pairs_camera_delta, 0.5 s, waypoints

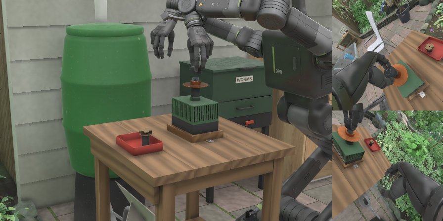R -5 -225 1865, -1 97 26, -57 21 -79, 45, tips 15 17 124, 24 77 125, 6 77 125, -10 40 66, -21 39 60. L 104 -154 1626, 0 97 26, -30 -25 92, 36, tips 15 -21 124, 24 -71 125, 6 -71 125, -10 -42 56, -22 -41 51. Base. Camera 519, 1 -97 -26

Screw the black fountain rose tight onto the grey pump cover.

R: position x=+0 y=+0 z=-1 grip=+1 thumb thumb_x=+0 thumb_y=+0 thumb_z=+0 index index_x=+0 index_y=+0 index_z=+0 middle middle_x=+0 middle_y=+0 middle_z=+0 little little_x=+0 little_y=+0 little_z=+0 | L: position x=+0 y=+6 z=+2 rotation rx=+0.1 ry=-0.6 rz=+0.3 grip=-15 thumb thumb_x=+1 thumb_y=-20 thumb_z=-4 index index_x=-1 index_y=+11 index_z=-2 middle middle_x=+0 middle_y=+10 middle_z=-3 ring ring_x=+0 ring_y=+0 ring_z=+0 little little_x=+0 little_y=+0 little_z=+0 | base forward=+0 left=+0 turn_left=+0.0
